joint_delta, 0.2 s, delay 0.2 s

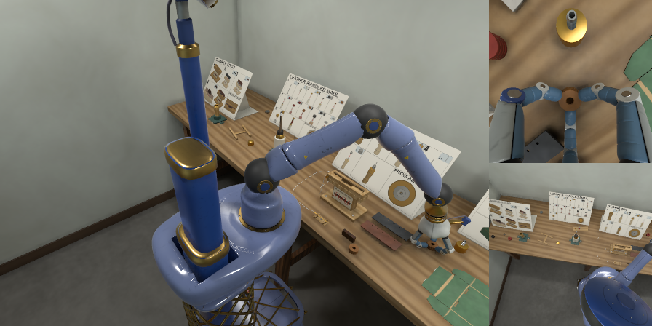R joints 30 54 -16 87 27 28 101, 510 -388 806, 20 -17 -97, -93 -33 -13, 28, tips 0 -23 132, 19 10 132, -18 10 132. Torso joints 534. Base. Camera -375 -538 1659, 45 66 -60, 81 -58 -3

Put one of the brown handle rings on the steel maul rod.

R499466495508494524492485t500507497i491496495m508495495 B500500500
